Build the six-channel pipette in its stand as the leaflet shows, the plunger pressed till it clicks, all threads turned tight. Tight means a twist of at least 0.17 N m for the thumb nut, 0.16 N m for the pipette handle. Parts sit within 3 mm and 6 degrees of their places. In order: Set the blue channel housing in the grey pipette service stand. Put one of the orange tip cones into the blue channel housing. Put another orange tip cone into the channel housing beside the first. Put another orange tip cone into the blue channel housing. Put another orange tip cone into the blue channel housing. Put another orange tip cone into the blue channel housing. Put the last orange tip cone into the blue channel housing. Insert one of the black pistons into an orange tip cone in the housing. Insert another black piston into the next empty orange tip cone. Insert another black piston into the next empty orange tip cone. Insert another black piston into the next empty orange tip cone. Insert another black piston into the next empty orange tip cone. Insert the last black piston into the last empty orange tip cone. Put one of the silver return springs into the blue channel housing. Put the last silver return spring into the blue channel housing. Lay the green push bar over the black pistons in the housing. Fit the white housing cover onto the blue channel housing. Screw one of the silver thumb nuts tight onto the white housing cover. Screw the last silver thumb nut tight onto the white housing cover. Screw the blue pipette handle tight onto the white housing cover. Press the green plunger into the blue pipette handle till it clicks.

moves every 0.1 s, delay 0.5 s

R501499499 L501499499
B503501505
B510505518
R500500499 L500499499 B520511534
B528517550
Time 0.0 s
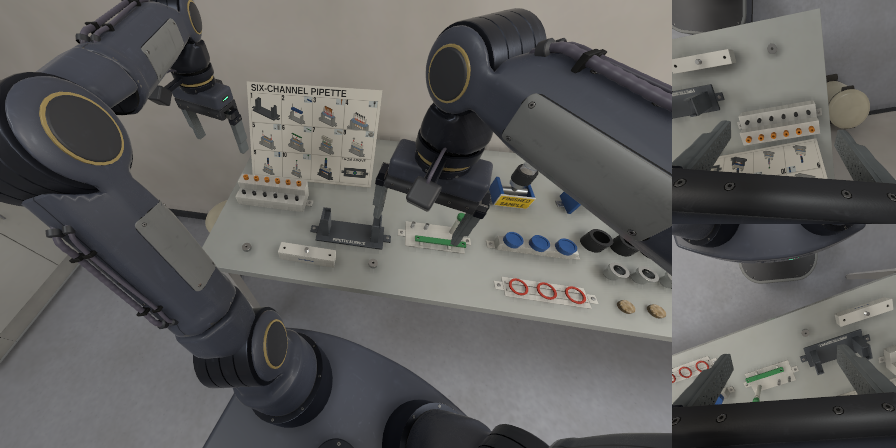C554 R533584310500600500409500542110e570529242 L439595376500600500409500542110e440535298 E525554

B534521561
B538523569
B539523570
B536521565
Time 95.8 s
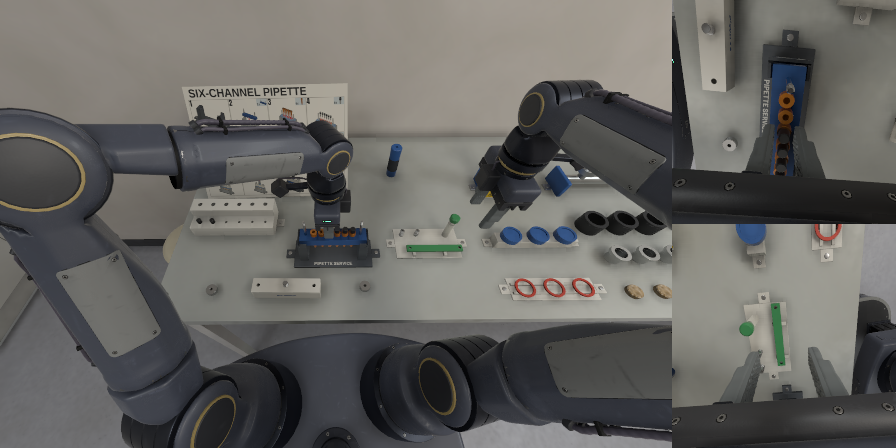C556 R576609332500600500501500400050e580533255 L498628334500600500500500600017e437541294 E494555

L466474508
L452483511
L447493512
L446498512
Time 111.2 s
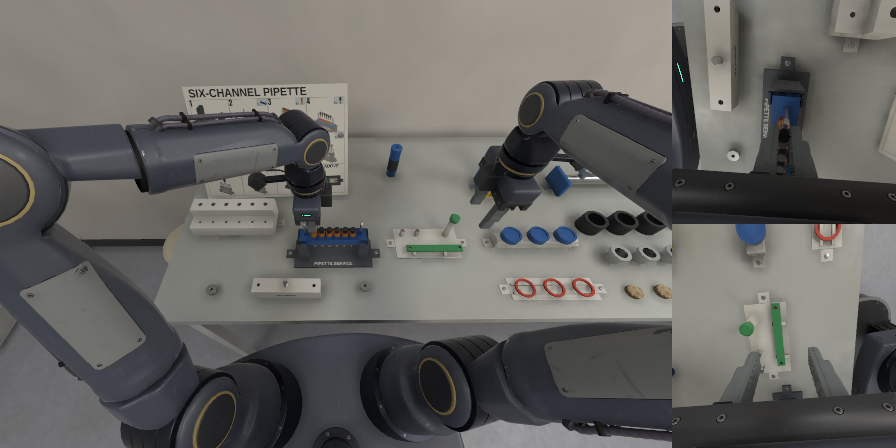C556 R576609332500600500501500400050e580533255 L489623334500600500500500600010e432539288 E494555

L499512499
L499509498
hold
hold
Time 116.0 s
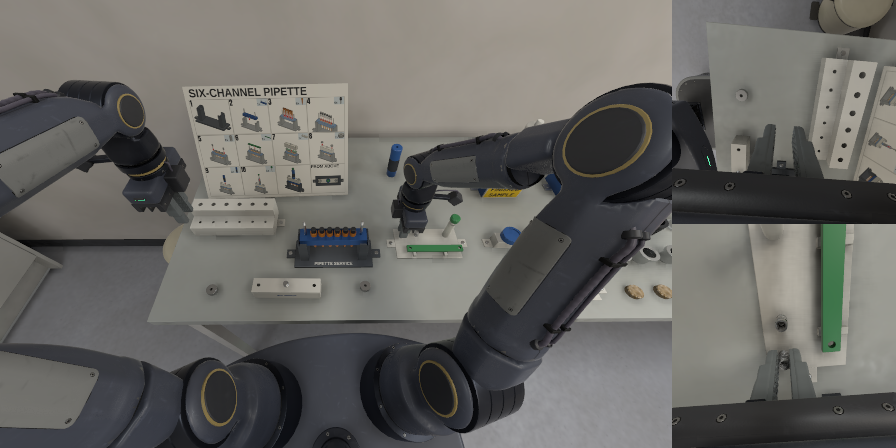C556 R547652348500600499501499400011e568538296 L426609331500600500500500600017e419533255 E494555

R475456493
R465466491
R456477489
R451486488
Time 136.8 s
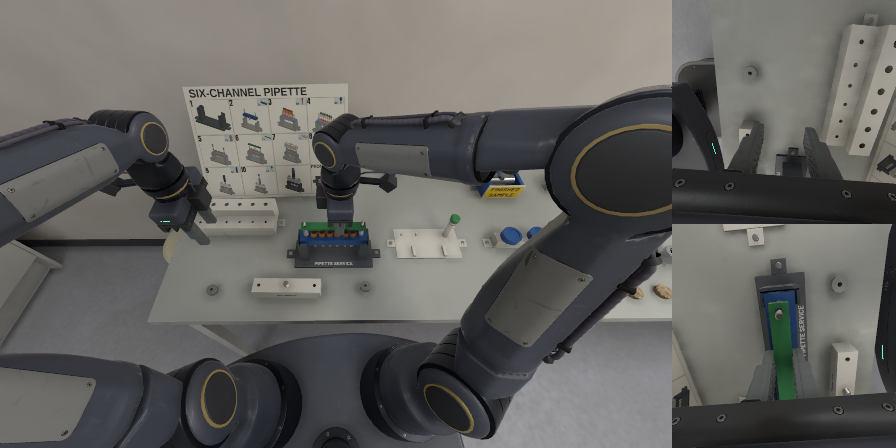C556 R504625334500600500500500400017e558533288 L439616324507600500500500600049e420533252 E494555

R518470498 L528514484500500495500
R534471498 L520510488500500496500
R548480498 L511505493
R553490498
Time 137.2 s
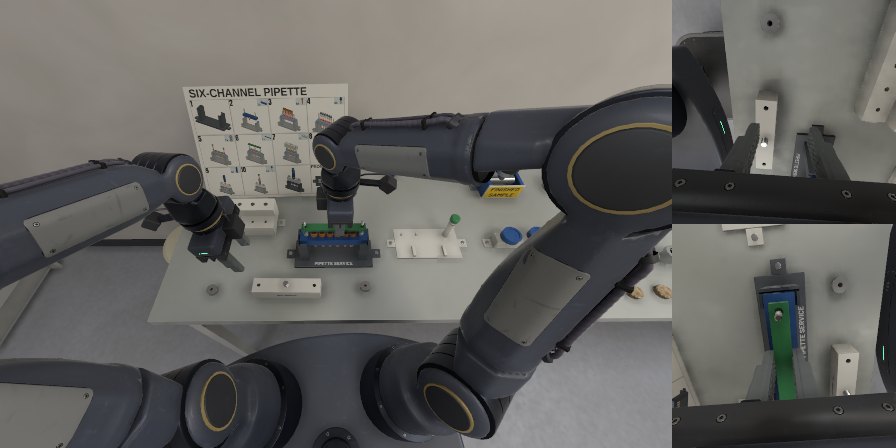C556 R504625334500600499500499400022e557533288 L456625315518598500501500600050e420533250 E494555

R557494498
R557496497
R557496497
R556496497
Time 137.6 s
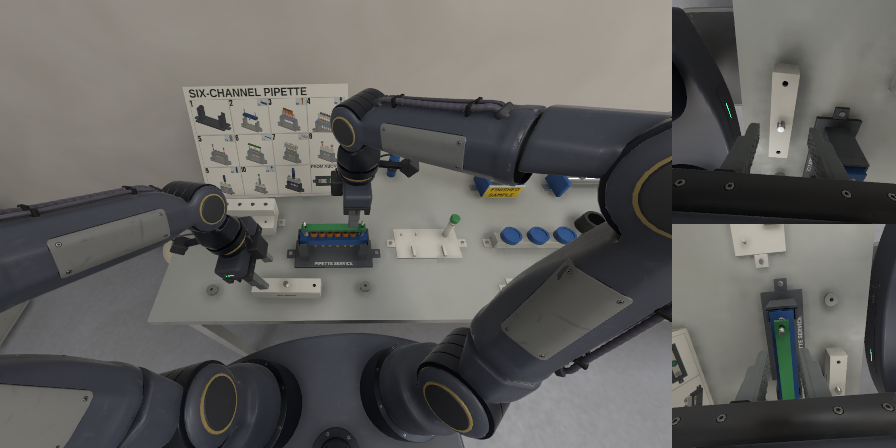C556 R511615334500600500500500400030e564531282 L466631310524597500501500600050e420533251 E494555

R556496497
R555496497
R553496498
R550496498
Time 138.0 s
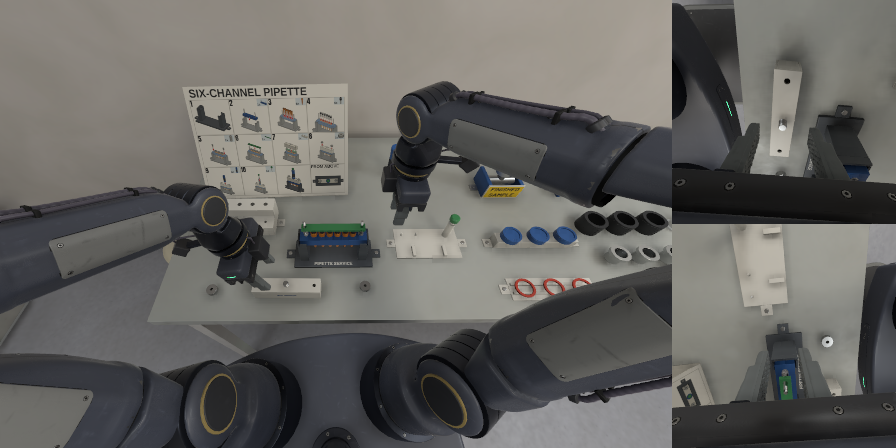C556 R537612333499600500500500400030e575532270 L467631309525597499501500600050e420533251 E494555

R541497498
R528498498
R514498499
hold
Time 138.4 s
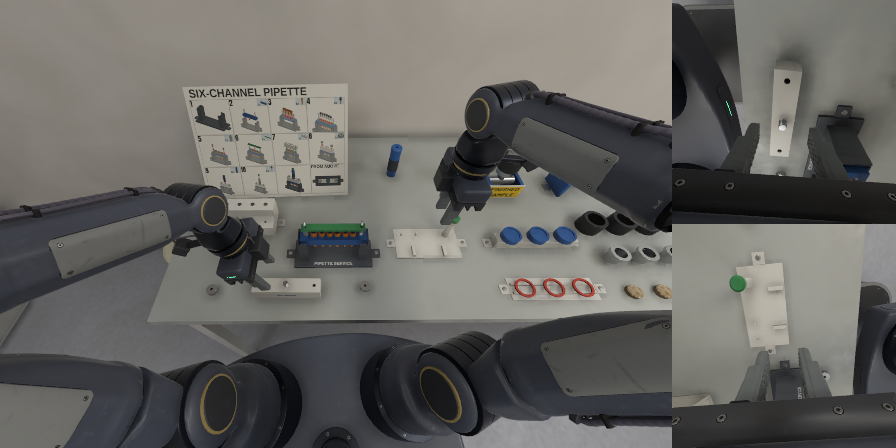C556 R560610332499600499500499400030e579533260 L466631309525597499501500600050e420533252 E494555

hold
hold
hold
hold
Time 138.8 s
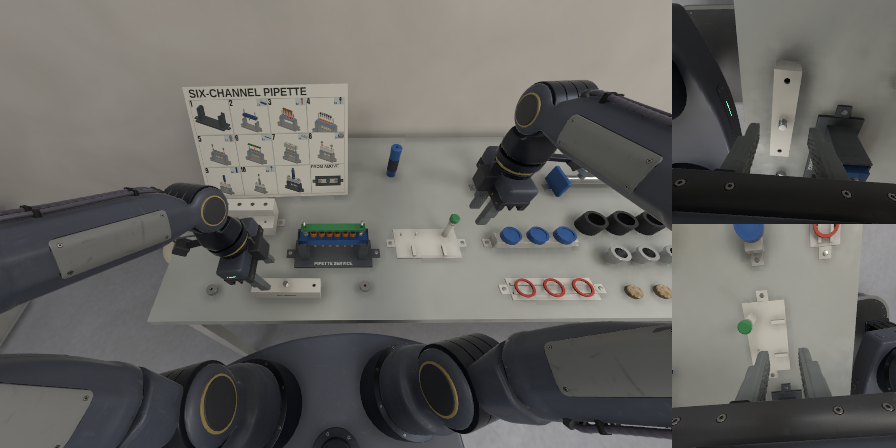C556 R576609332500600499500499400030e580533256 L466631309525597499501500600050e420533251 E494555

R499500499 L499499500
hold
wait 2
L506508498
L512516498
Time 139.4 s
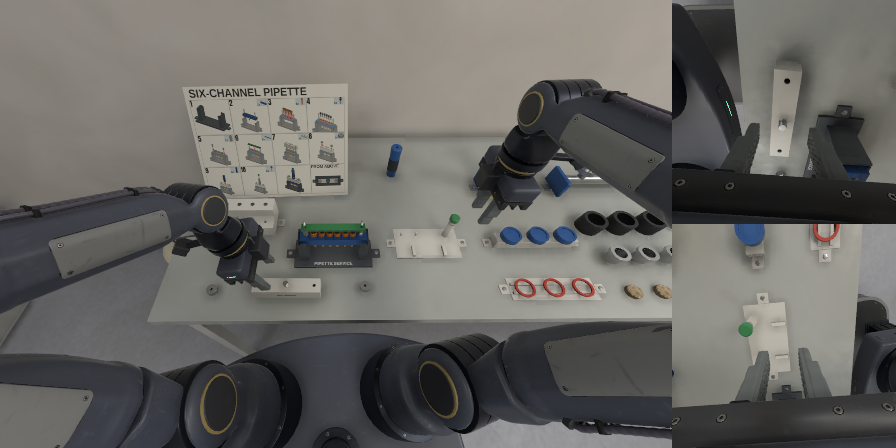C556 R576609332500600500500500400030e580533256 L466631309525597499501500600050e420533251 E494555

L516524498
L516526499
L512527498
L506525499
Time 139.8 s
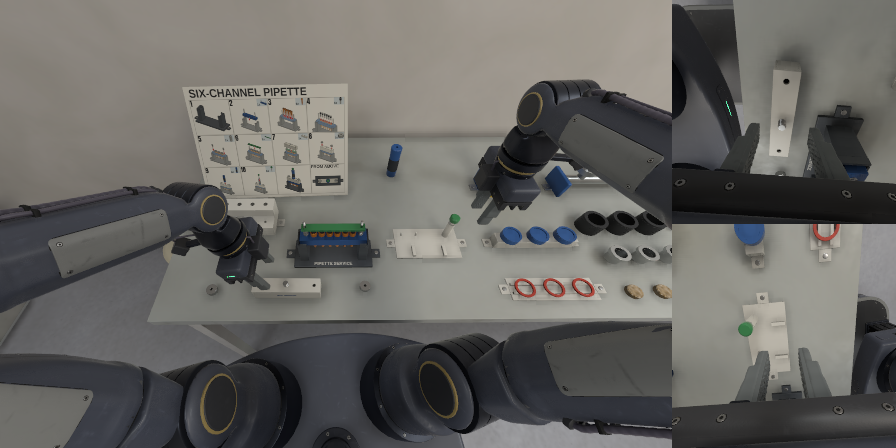C556 R576609332500600500500500400030e580533256 L466631309525597500501500600050e420533251 E494555

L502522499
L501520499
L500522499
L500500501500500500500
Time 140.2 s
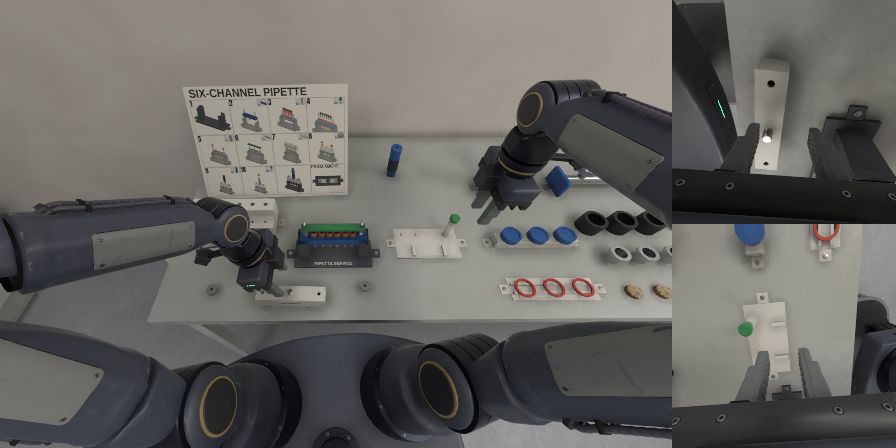C556 R576609332500600500500500400030e580533256 L473641309525597499501501600050e420534262 E494555

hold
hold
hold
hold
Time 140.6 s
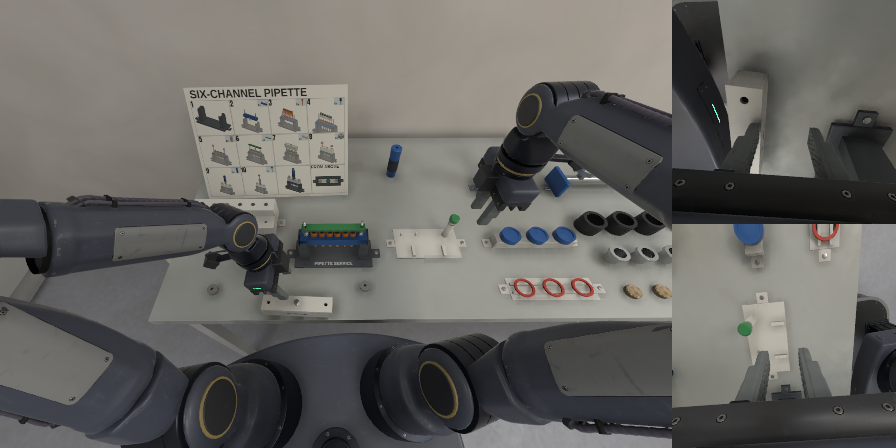C555 R576610332500600500500500400030e580533257 L474646309524597497501503600051e420535270 E494555

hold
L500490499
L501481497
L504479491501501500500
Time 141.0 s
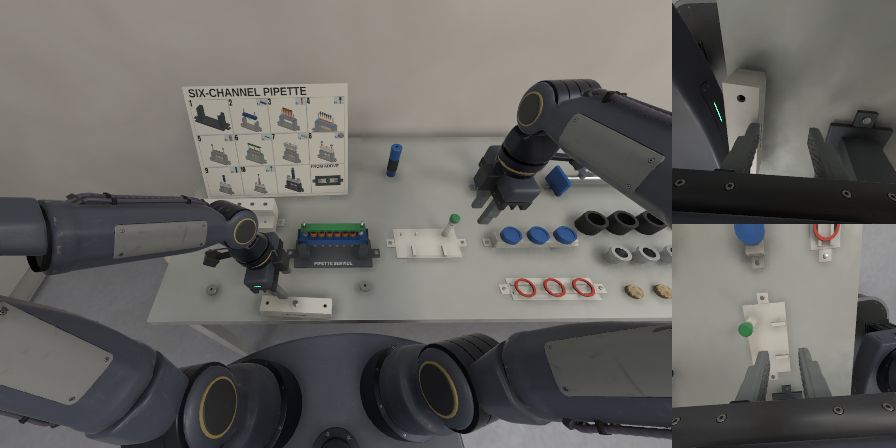C556 R576609332500600500500500400030e580533256 L474645309524597496501504600050e420535270 E494555

L509485483501502499500
L513492477502502499500
L513498476502502500500
L511503481501502500500
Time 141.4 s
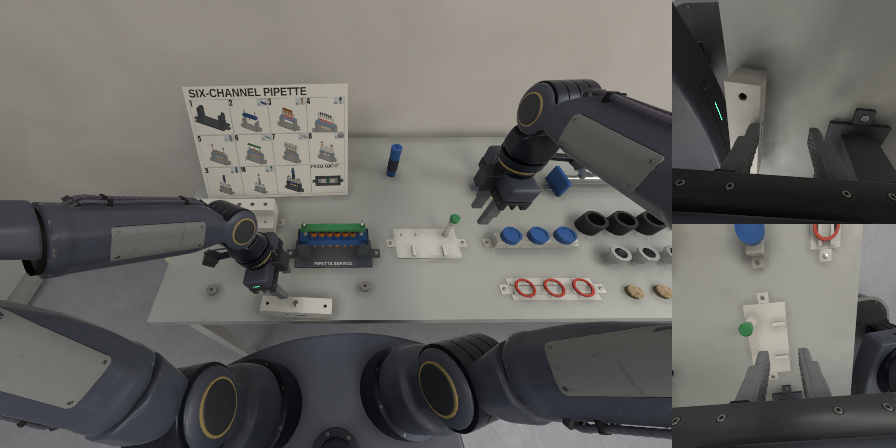C556 R576609332500600499500499400030e580533256 L474643309524597497501503600050e420535268 E494555

L507506487
L503504493500501499500
hold
hold
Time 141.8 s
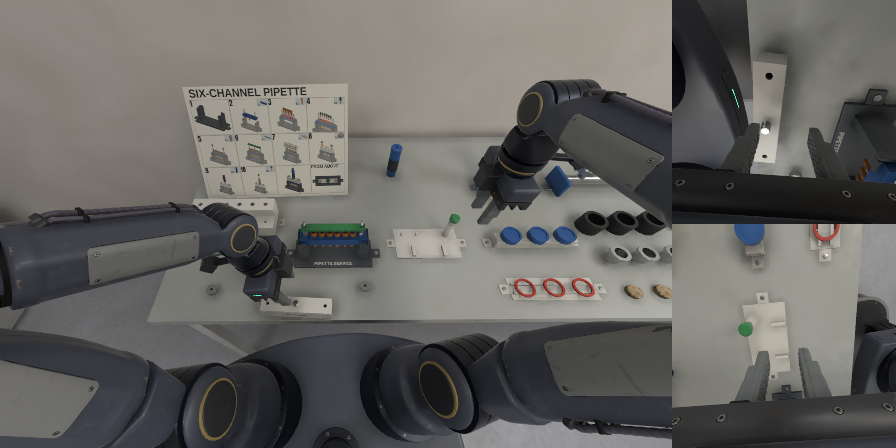C556 R576609332500600499500499400030e580533256 L478638302525597499504500600050e420533259 E494555

L500500500
L500502500
L500511500
L500521500500499501500
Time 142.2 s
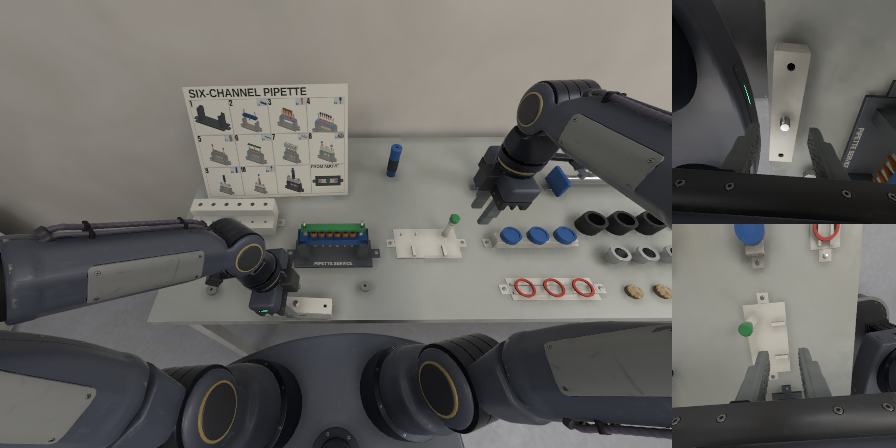C556 R576609332500600500500500400030e580533256 L480639297525597499506500600050e421533258 E494555

L500525500
L500523499500500500500
L500515499
L500508499
